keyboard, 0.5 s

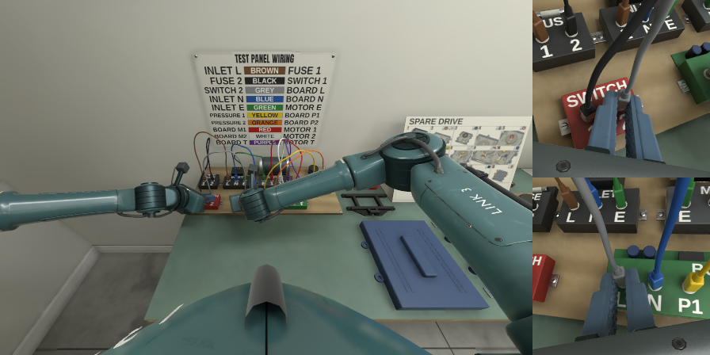R -67 460 396, -21 69 69, 96 1 28, 10. L -194 460 397, 36 70 62, 86 0 -50, 10. Base. Head 0 43. Camera 518, 0 68 73, 100 0 0

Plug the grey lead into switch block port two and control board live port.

R> f4 x10 L> f4 x10
